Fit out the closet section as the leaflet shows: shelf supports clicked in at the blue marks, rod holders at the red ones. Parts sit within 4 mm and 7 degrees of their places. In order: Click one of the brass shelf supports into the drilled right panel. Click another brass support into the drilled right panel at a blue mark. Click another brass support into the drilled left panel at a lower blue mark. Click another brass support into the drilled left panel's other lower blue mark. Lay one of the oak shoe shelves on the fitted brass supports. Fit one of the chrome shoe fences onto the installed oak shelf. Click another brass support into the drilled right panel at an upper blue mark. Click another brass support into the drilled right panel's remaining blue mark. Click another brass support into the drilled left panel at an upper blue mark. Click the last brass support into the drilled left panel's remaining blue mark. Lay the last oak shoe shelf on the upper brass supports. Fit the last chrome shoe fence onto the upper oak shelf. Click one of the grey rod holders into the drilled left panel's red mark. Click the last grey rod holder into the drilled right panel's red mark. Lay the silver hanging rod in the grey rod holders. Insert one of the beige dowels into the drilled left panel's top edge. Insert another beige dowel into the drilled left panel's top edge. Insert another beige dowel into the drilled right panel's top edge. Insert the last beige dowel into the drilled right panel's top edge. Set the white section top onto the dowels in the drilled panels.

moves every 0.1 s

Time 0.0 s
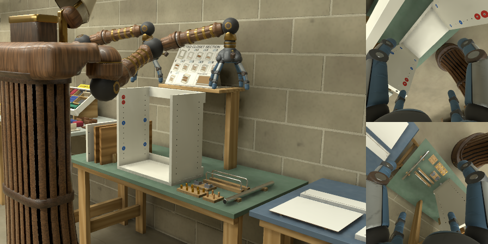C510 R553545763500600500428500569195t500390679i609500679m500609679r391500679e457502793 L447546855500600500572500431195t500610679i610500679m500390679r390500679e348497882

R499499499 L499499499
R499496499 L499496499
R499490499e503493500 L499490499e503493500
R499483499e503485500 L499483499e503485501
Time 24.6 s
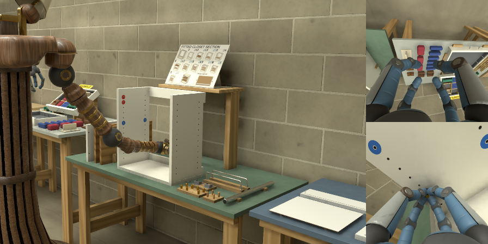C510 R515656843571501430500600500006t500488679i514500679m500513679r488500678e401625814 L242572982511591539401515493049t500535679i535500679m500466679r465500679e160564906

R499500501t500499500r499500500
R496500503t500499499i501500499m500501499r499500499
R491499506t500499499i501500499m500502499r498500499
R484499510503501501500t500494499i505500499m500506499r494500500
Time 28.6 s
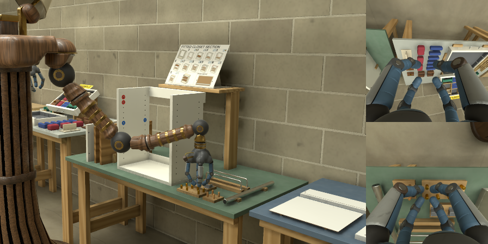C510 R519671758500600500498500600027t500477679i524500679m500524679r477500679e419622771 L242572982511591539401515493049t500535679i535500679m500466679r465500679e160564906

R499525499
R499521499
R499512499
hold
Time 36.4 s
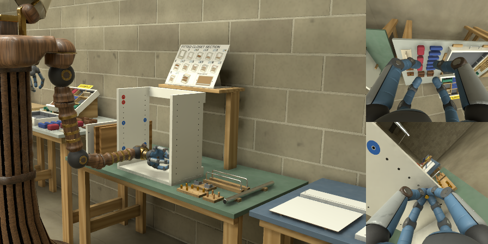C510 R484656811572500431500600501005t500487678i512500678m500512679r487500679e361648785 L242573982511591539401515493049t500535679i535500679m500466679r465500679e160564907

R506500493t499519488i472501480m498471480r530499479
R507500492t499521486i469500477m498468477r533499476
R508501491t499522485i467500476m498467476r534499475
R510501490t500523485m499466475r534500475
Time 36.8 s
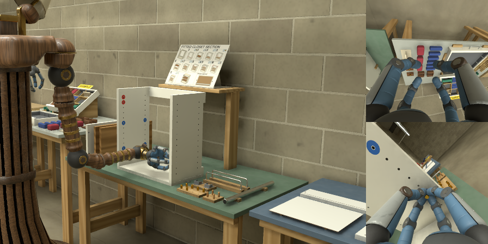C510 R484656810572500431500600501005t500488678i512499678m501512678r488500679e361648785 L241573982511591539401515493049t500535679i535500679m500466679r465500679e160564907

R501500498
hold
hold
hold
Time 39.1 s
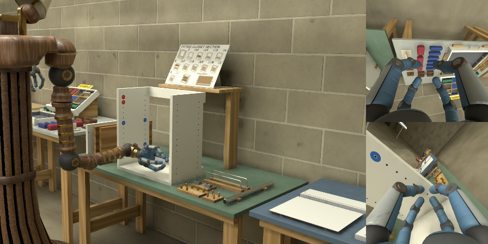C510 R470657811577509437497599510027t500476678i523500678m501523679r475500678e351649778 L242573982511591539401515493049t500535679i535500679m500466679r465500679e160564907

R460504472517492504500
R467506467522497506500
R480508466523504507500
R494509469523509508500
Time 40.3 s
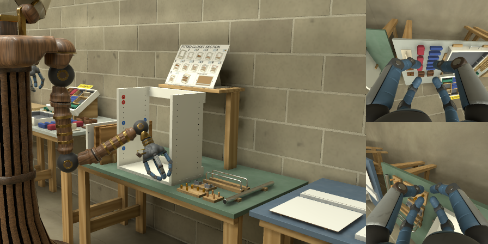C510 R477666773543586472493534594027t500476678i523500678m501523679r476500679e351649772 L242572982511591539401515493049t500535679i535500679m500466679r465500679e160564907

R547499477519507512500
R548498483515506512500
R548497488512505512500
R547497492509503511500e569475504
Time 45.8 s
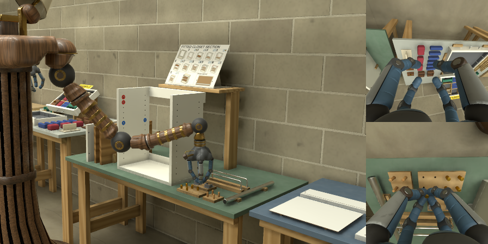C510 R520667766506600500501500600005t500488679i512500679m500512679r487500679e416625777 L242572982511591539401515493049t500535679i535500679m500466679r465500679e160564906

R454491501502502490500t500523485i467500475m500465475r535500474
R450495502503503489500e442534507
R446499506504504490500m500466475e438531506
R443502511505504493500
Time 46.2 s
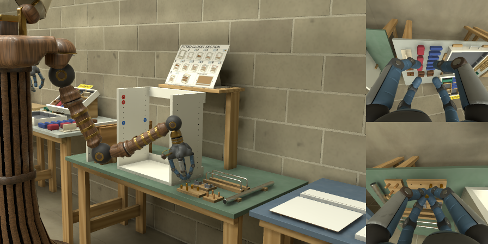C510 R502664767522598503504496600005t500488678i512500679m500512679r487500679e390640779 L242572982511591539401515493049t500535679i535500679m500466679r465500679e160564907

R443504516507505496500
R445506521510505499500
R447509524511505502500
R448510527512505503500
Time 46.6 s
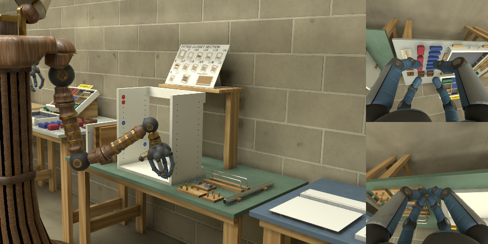C510 R474666778529595513512483598005t500488678i512500679m500512679r487500679e363648774 L242572982511591539401515493049t500535679i535500679m500466679r465500679e160564907

R450511529513505505500
R451512530513505506500
R452512533514505507500
R454511535514505508500
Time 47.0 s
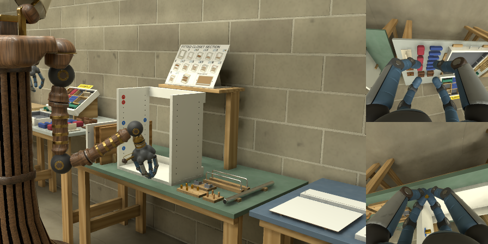C510 R452670793524593528522466592005t500488678i512500679m500512679r487500679e342649766 L242573982511591539401515493049t500535679i535500679m500466679r465500679e160564907

R458510538515504509500
R461508542515504511500
R467505546515504514500
R473503549515503517500
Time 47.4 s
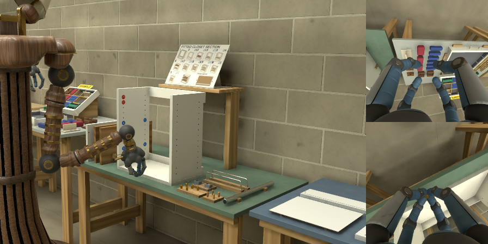C510 R435673813513588546535453581005t500488678i512500679m500512679r487500679e331648762 L242572982511591539401515493049t500535679i535500679m500466679r465500679e160564907

R480500553515502519500
R487497556514502521500
R495494556513501522500
R502491557513499523500
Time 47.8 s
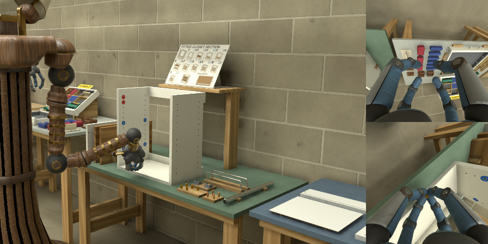C510 R428672838490577563553451569005t500488678i512500679m500512679r487500679e341649767 L242572982511591539401515493049t500535679i535500679m500466679r465500679e160564907

R508489557512498524500
R512488556511498525500
R515487555510498525500
R517487555510497524500
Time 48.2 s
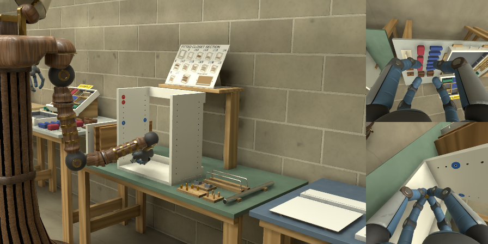C510 R432666864462557573567462564005t500488678i512500679m500512679r487500679e363648779 L242572982511591539401515493049t500535679i535500679m500466679r465500679e160564907

R518487555510497524500e552485526
R519487554510497525500
R520489547508498523500
R518491542506497520500
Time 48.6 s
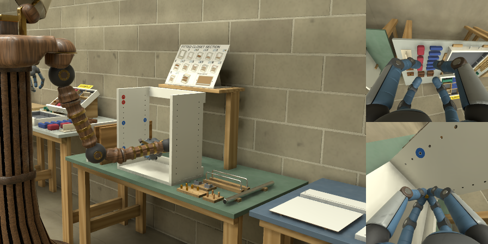C510 R439660888442528576574480564005t500488678i512500679m500512679r487500679e386640791 L242573982511591539401515493049t500535679i535500679m500466679r465500679e160564906

R517493534505497517500
R515495524503497513500
R515497517502497510500
R515497515501497510500
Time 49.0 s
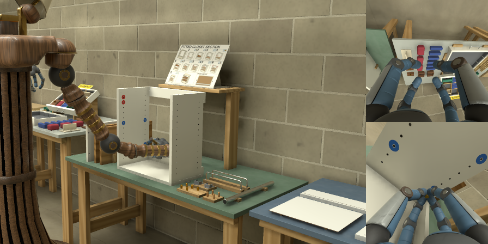C510 R446657900432510573573492568005t500488678i512500679m500512679r487500679e403629802 L242573982511591539401515493049t500535679i535500679m500466679r465500679e160564906

R512497515501497509500
R504498515500497506500
R498498514500498504500
R498498508t499520487i471499480m499470479r532500478
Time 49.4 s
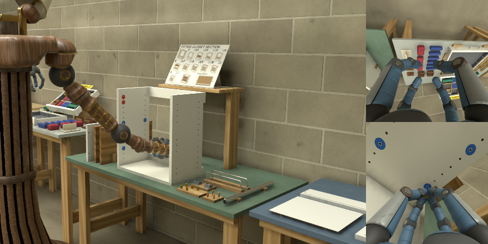C510 R449656907428500570570499572005t500488678i512500679m500512679r487500679e414617811 L242573982511591539401515493049t500535679i535500679m500466679r465500679e160564906

Rt499518489i474499483m499473482r529500481
Rt499516490i477499484m499475483r526500482
Rt499516490
Rt499516490
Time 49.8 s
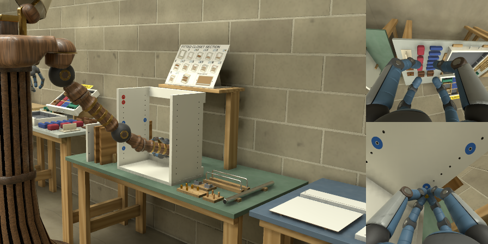C510 R449656907429501570570499571005t500487679i512500679m500512679r487500679e414617811 L242572982511591539401515493049t500535679i535500679m500466679r465500679e160564906

hold
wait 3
R499498498
Rt499517490m499475484r526500483
R500499498500500501500
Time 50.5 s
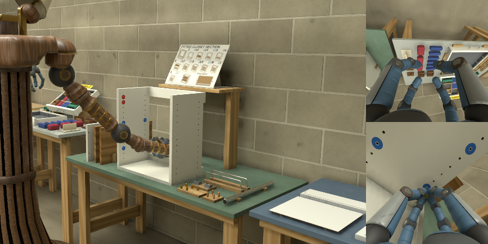C510 R448656907429501570570500571005t500487679i512500679m500512679r487500679e413618811 L242572982511591539401515493049t500535679i535500679m500466679r465500679e160564906

hold
hold
R497499501
R494499503
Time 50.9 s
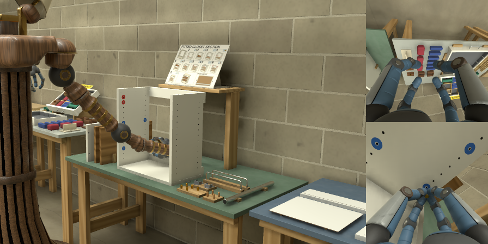C510 R449656907429500570570500571005t500487679i512500679m500512679r487500679e414618811 L242572982511591539401515493049t500535679i535500679m500466679r465500679e160564906

R492499505
R493499505t499517490
R495499503t499517490
Rt499517490
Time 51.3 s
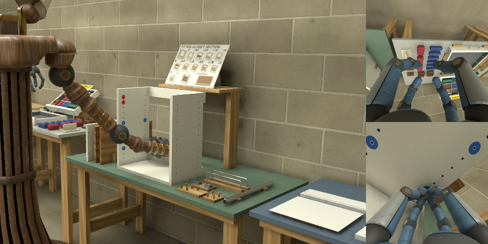C510 R445656910429500570570500571005t500487679i512500679m500512679r487500679e411619812 L242573982511591539401515493049t500535679i535500679m500466679r465500679e160564906

Rt499517490i477500485
Rt499517490
Rt499517490
R498499500t499517490
R497499501t499517490
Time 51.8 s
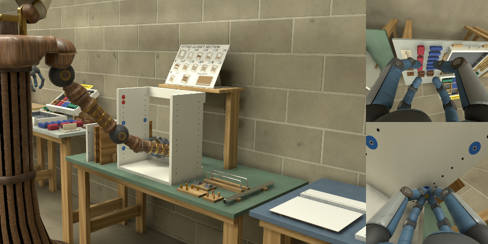C510 R445656910429500570570500571005t500487679i512500679m500512679r487500679e411619812 L242572982511591539401515493049t500535679i535500679m500466679r465500679e160564906

R496499502t499517490
R496499502t499517490
R496499502t499517490
R496499502t499517490
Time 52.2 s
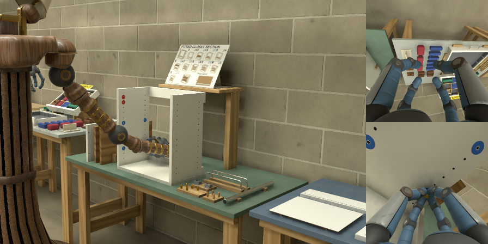C510 R443656912429500570570500571005t500487679i512500679m500512679r487500679e409620812 L242572982511591539401515493049t500535679i535500679m500466679r465500679e160564906

R496499503t499517490
R496499503t499517490
R494499504t499519488i474500482m499472481r529500480
R493499505t498522486i471500479m499469478r532500477
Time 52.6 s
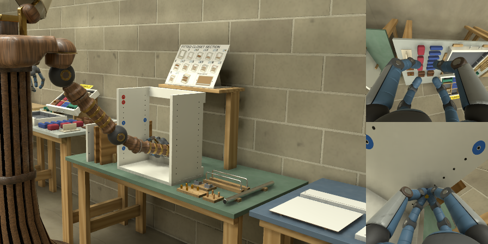C510 R443656912429500570570500571005t500487679i512500679m500512679r487500679e409621812 L242572982511591539401515493049t500535679i535500679m500466679r465500679e160564906

R492499506t498524484i468500476m499466475r535500474
R491499507t498523484
R490499508i467500475m500466474
R499499499i467500476m500466475 B500500500
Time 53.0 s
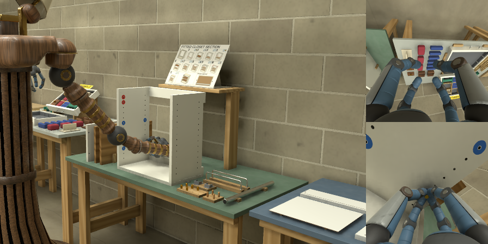C510 R443656912429500570570500571004t500488678i511500678m500512678r487500679e408621812 L243572982511591539401515493049t500535679i535500679m500466679r465500679e160564906

hold
hold
hold
hold
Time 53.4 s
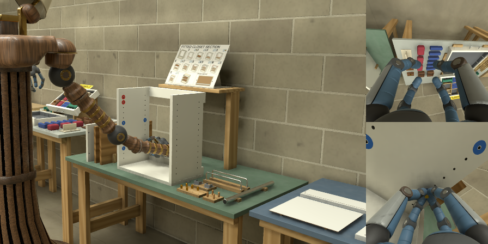C510 R443656912429500570570500571005t500487678i512500678m500512679r487500679e409621812 L242572982511591539401515493049t500535679i535500679m500466679r465500679e160564906

hold
R500499499501499500500
R501499498
R502499497t500521486i470500478m500469478r532500478
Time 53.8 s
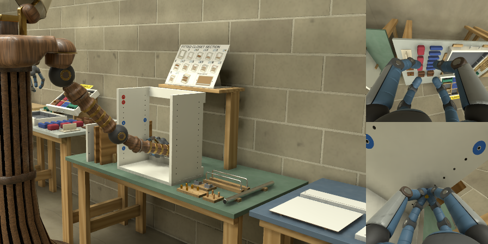C510 R443656912428500570570500572005t500487678i512500678m500512679r487500679e410620813 L242573982511591539401515493049t500535679i535500679m500466679r465500679e160564906

Rt500519488i473500481m500472481r529500481
R502499497t500518489i474500482m500473482r527500482
Rt500520487i471500479m500470479r531500478
R502499497t500523485i468500476m500467476r534500475
Rt500524484i467500475m500466475r535500474
R502499497500500500500t500518489i474500482m500473482r527500482
Rt500506497i491500495m500490495r510500495
R501499498t500499500i501500500m500501500r499500500
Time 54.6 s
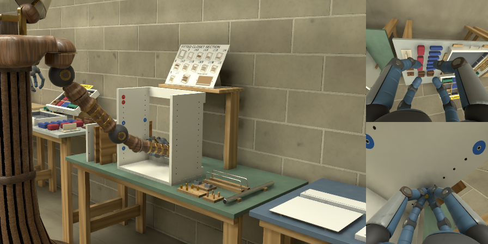C510 R443656912428500569569500572005t500487679i512500679m500512679r487500679e410619813 L242573982511591539401515493049t500535679i535500679m500466679r465500679e160564906

Rt500499500i501500500m500501500r499500500
R501499497t500499499i501500499m500502499r499500499
R504499494t500498499i502500499m500502499r498500499
R507499491t500495499i506500499m500506499r494500499
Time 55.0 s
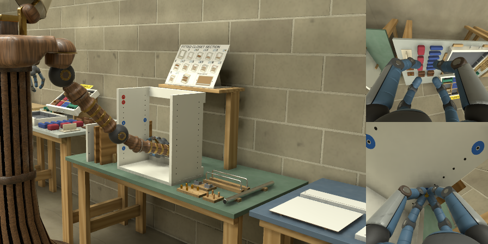C510 R444656911428500570570500572011t500484679i515500679m500515679r484499679e411619812 L242572982511591539401515493049t500535679i535500679m500466679r465500679e161564906

R511500487498500497500t500491500i510500500m500510500r491500500
R514501484496500493500t500494500i508500500m500508500
R515503484492500487500i505500501m500505501r496500500
R512506484488500482500
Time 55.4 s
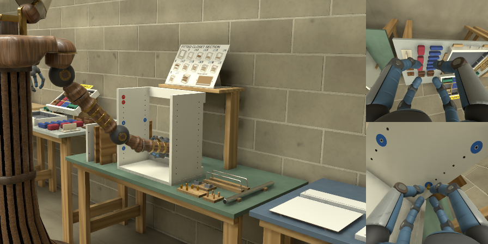C510 R450658905429513569570497572027t500477678i523500678m500523678r476499679e411620808 L242572982511591539401515493049t500535679i535500679m500466679r465500679e160564906

R509507482487500478500
R506507478487501477500
R504507468489501478500
R501507459491500478500
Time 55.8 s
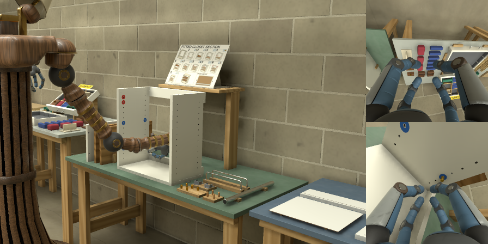C510 R453662895441549564568488572028t500477678i524500679m500524679r476499679e403629799 L242573982511591539401515493049t500535679i535500679m500466679r465500679e160564906

R499506451493500478500
R497506444495501478500
R496506440496500479500
R495506439497500481500
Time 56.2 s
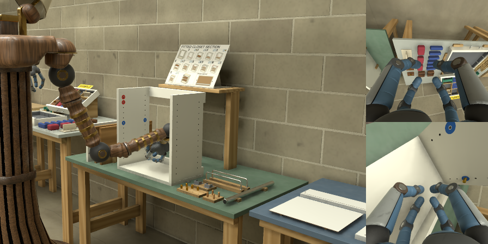C510 R453666871464572559562471573028t500477678i524500679m500524679r476499679e387641786 L242572982512591539401515493049t500535679i535500679m500466679r465500679e160564906

R494506439497500482500
R494506439497499482500
R496505439498499483500
R498505439498499484500
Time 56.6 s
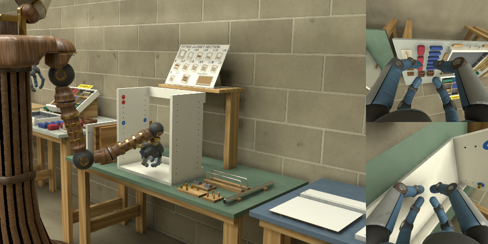C510 R451668844486581557553457574028t500477678i524500679m500524679r476499679e367647776 L242572982512591539401515493049t500535679i535500679m500466679r465500679e161564907

R502505439498499484500
R505505440497499485500
R510504440497499486500
R515503441497499487500
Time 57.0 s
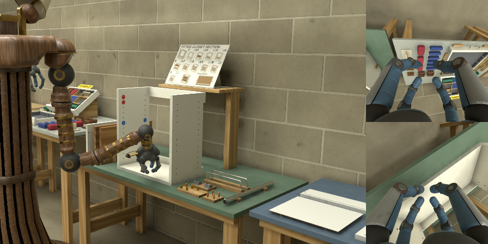C510 R453670817506584554540449576028t500477678i524500679m500524679r476499679e353649772 L242572982512591539401515493049t500535679i535500679m500466679r465500679e161564907

R520502443497499488500
R525501445496499490500
R531499447496498492500
R536498450496498493500
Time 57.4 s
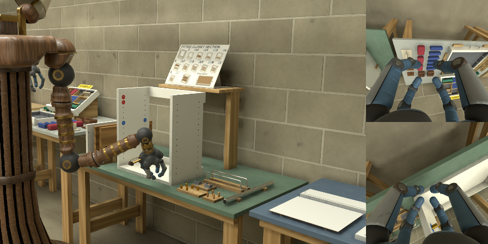C510 R464670792518585550530447579028t500477678i524500679m500524679r476499679e356649770 L242572982512591539401515493049t500535679i535500679m500466679r465500679e161564907

R541497454495499495500
R544496458495499496500
R546495461494498497500
R548494463493497498500e550486489
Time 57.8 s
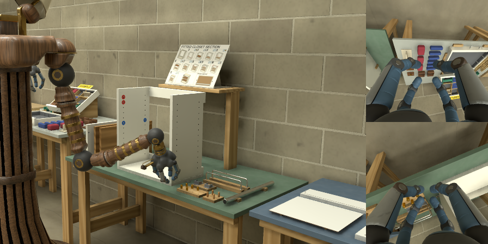C510 R483668773522587544524451584028t500477678i524500679m500524679r476499679e375645768 L242572982512591539401515493049t500535679i535500679m500466679r465500679e161564907

R552494469491495500500
R554493474487494501500
R551493490483491503500
R545493508480488506500
